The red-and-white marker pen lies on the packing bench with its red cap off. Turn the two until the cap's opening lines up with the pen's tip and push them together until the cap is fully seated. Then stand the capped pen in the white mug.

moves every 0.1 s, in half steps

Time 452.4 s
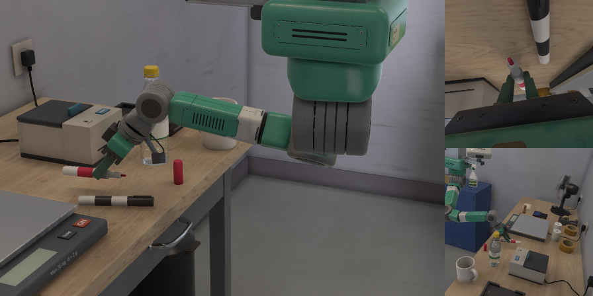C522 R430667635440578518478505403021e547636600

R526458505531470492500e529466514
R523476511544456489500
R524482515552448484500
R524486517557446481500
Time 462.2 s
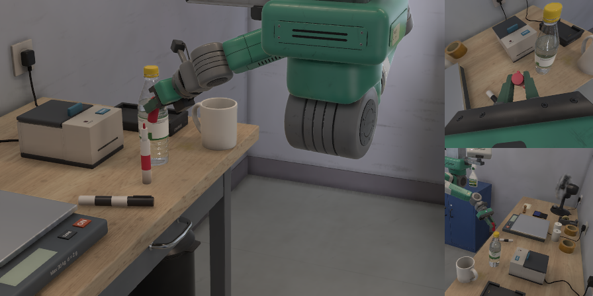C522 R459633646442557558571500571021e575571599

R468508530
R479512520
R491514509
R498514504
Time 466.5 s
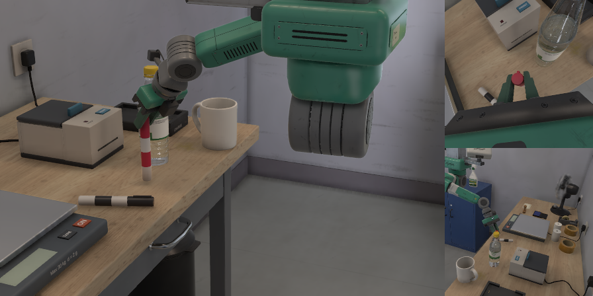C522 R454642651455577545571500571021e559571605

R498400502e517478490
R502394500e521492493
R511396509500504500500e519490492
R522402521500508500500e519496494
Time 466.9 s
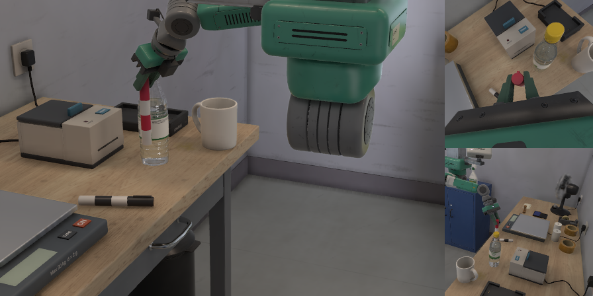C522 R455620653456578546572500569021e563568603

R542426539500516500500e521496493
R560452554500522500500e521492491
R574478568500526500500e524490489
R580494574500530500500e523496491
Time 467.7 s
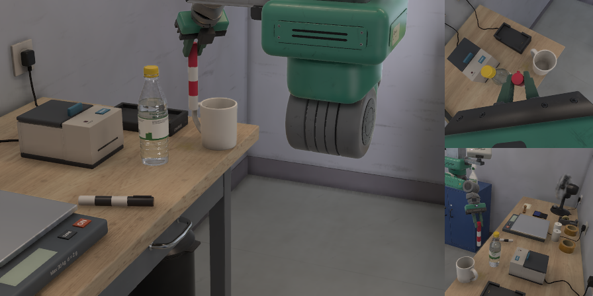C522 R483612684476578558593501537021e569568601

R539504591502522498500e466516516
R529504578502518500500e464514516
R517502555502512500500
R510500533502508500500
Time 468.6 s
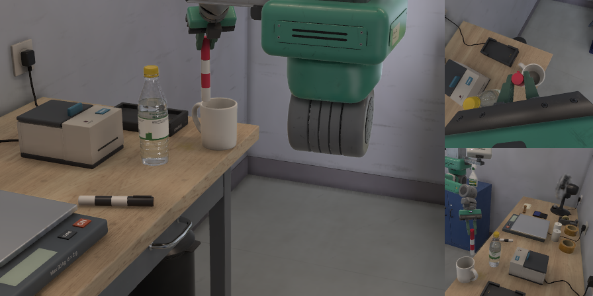C522 R489612700484577562597500525021e561572604

R515502522
R527510540
R534522551
R531550542500500500500e493532509
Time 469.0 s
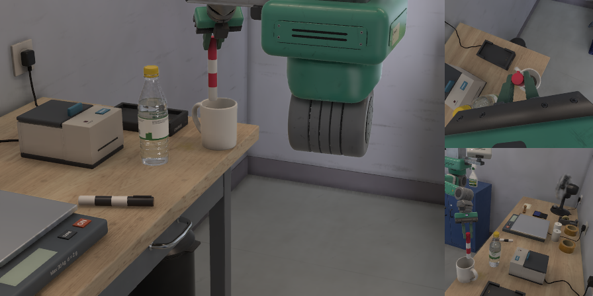C522 R495615708484577561597500525021e560576606

R517576526e497534508
R507594511
R502596502
R502584498
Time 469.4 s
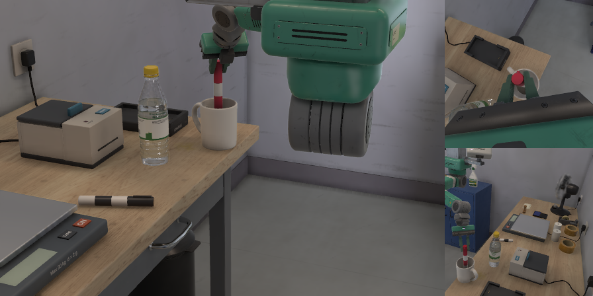C522 R497633711484577561597500525021e560585607

R500562500
R500540500
R498524500
R500518500
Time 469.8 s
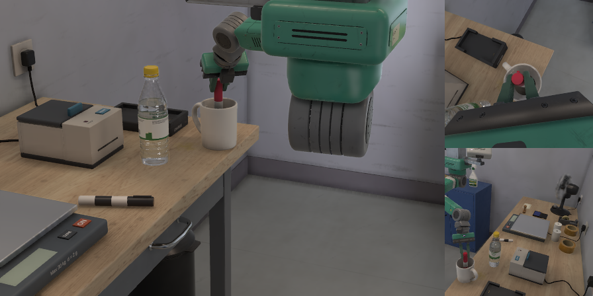C522 R497643711484577561597500525021e560590608

R500514500
hold
R500502500
hold
hold
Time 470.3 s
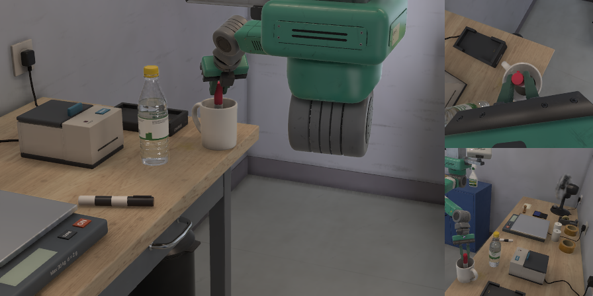C522 R497645711484577561597500525021e560591608

R500502500500498500520
hold
R500502500500500500500
hold
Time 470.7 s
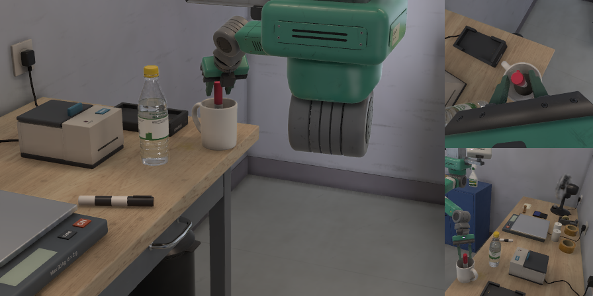C522 R497645711483577561597500526041e560591608

R500494496
R503482490e510482497
R507464479500500500505e523468493
R510442465e536454486
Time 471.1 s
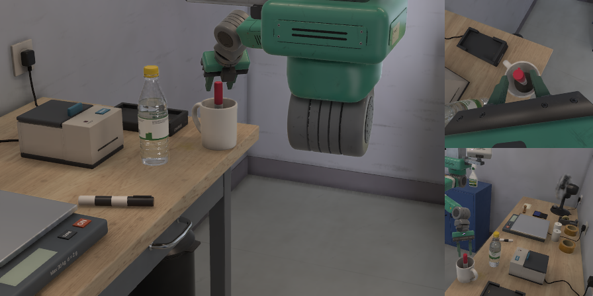C522 R498640708483577561597500526046e563588607

R514428455498500500511
R514422453
R511432459500500500503
R507454473
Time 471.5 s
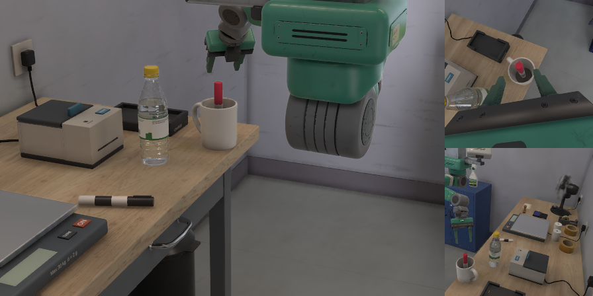C522 R500625699484577562597500526060e571578603

R504474484
R501490494
hold
hold
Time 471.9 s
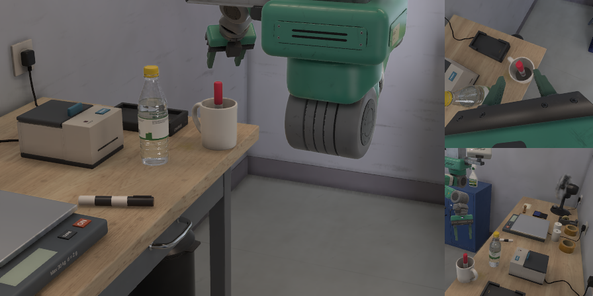C522 R501623698484577561597500526060e573576602

hold
hold
hold
hold
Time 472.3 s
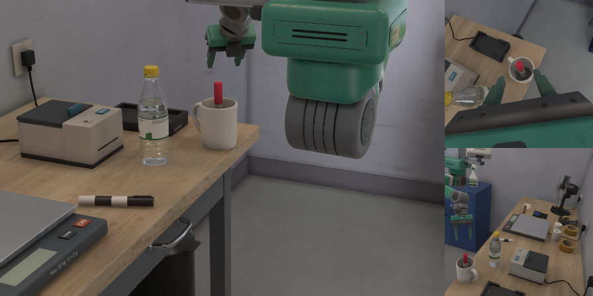C522 R501623698484577561597500526060e573576602

hold
hold
hold
hold
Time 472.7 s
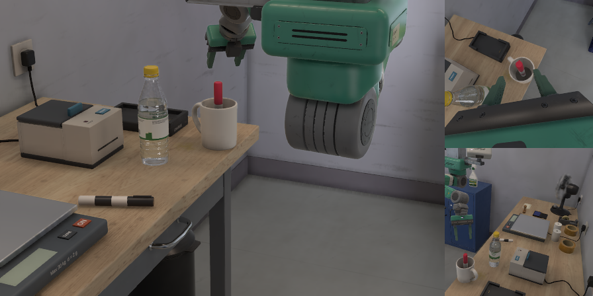C522 R501623698484577561597500526060e573576602

done
